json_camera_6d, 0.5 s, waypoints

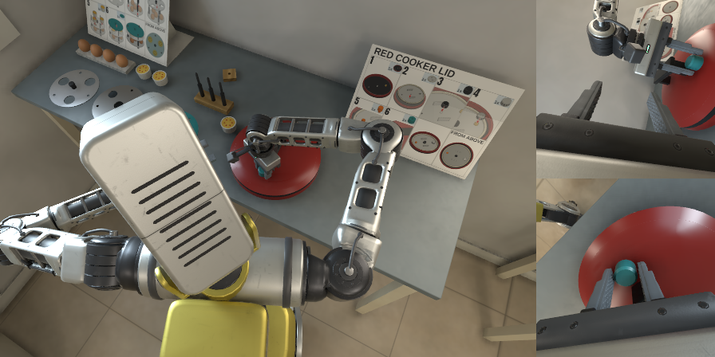R -15 -26 1009, 3 46 89, -60 -70 38, 36. L -164 -72 892, 89 -46 10, 12 42 90, 68. Base. Camera 957, -3 -46 -89
{"right": {"position": [-0.015, -0.026, 1.009], "rotation": [-0.796, 0.547, -0.259, -0.604, -0.700, 0.381], "gripper": 0.036}, "left": {"position": [-0.164, -0.072, 0.892], "rotation": [0.450, 0.784, -0.427, 0.119, 0.422, 0.899], "gripper": 0.068}, "base": [0.000, 0.000, 0.000]}

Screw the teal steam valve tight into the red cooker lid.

{"right": {"position": [-0.014, -0.026, 1.009], "rotation": [0.173, 0.872, -0.458, -0.985, 0.165, -0.057], "gripper": 0.036}, "left": {"position": [-0.164, -0.072, 0.892], "rotation": [0.461, 0.775, -0.433, 0.125, 0.426, 0.896], "gripper": 0.068}, "base": [0.000, 0.000, 0.000]}
